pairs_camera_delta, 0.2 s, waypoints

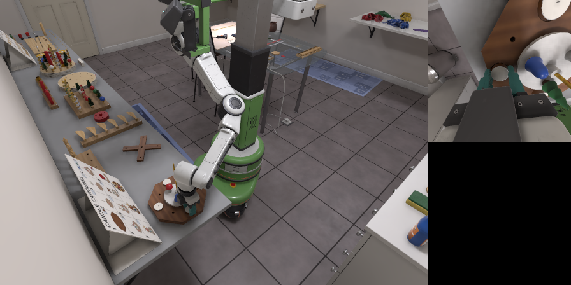R -104 280 1078, -1 75 66, -61 -53 59, 37. Base. Camera 1718, 1 -75 -66

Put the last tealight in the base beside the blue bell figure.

position x=+0 y=+3 z=+2 rotation rx=-0.1 ry=+0.0 rz=+0.0 grip=-37 | base forward=+0 left=+0 turn_left=+0.0
